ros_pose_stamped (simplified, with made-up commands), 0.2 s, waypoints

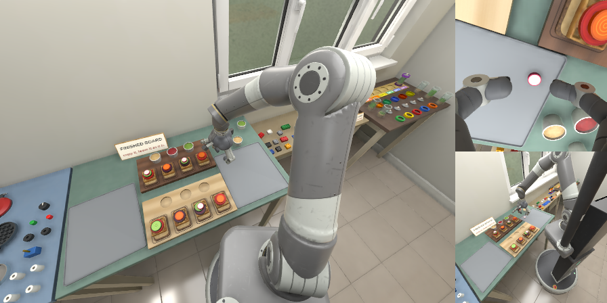R 519 209 93, 2 3 -100, 75 66 3, 43, tips 0 -34 157, 30 125 157, 0 32 160, -30 123 159. Base. Camera 15 159 778, 61 2 -79, 4 -100 0
pose: {position: {x: 0.5187, y: 0.2088, z: 0.0930}, orientation: {x: 0.412, y: 0.911, z: 0.016, w: 0.003}}
gripper: {position: 0.0427}
thumb: {thumb_x: 0.0000, thumb_y: -0.0340, thumb_z: 0.1574}
index: {index_x: 0.0303, index_y: 0.1249, index_z: 0.1569}
middle: {middle_x: 0.0000, middle_y: 0.0319, middle_z: 0.1599}
ring: {ring_x: -0.0303, ring_y: 0.1228, ring_z: 0.1587}
base: {forward: 0.0000, left: 0.0000, turn_left: 0.000}

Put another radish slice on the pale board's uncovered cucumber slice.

pose: {position: {x: 0.5457, y: 0.1898, z: 0.0608}, orientation: {x: 0.455, y: 0.890, z: 0.017, w: 0.008}}
gripper: {position: 0.0425}
thumb: {thumb_x: 0.0000, thumb_y: -0.0339, thumb_z: 0.1575}
index: {index_x: 0.0303, index_y: 0.1248, index_z: 0.1570}
middle: {middle_x: 0.0000, middle_y: 0.0318, middle_z: 0.1599}
ring: {ring_x: -0.0303, ring_y: 0.1252, ring_z: 0.1571}
